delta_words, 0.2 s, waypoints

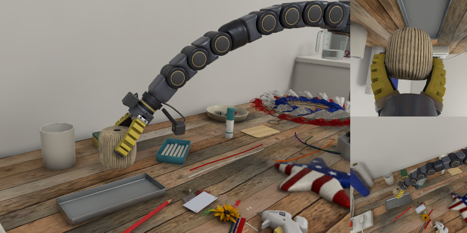R -108 241 616, -62 75 -22, 34 1 -94, 65. Camera 356, 1 29 96, 100 -4 0

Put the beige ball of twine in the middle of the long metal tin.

R left 4 down 28 near 22 ccw 2 close 10
